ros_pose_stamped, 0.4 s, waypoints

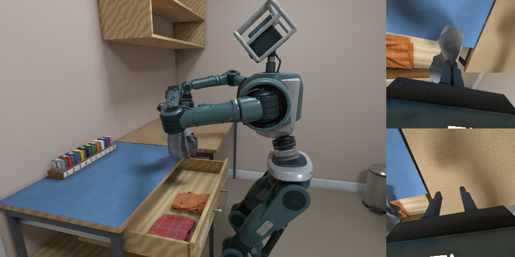R 509 -360 947, 0 0 -100, -1 -100 0, 43. L 449 -51 971, 0 -31 -95, 0 -95 31, 3. Base. Camera 56 1050 1303, 27 -92 -27, -96 -28 -2
right_pose: {position: {x: 0.5094, y: -0.3599, z: 0.9473}, orientation: {x: -1.000, y: 0.007, z: -0.002, w: 0.002}}
right_gripper: {position: 0.0425}
left_pose: {position: {x: 0.4488, y: -0.0515, z: 0.9708}, orientation: {x: 0.987, y: 0.002, z: 0.001, w: 0.158}}
left_gripper: {position: 0.0034}
base: {forward: 0.0000, left: 0.0000, turn_left: 0.000}

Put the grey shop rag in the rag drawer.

right_pose: {position: {x: 0.5095, y: -0.3599, z: 0.9472}, orientation: {x: -1.000, y: 0.007, z: -0.002, w: 0.002}}
left_pose: {position: {x: 0.3691, y: -0.1022, z: 0.9526}, orientation: {x: 0.973, y: 0.000, z: -0.002, w: 0.229}}
left_gripper: {position: 0.0009}
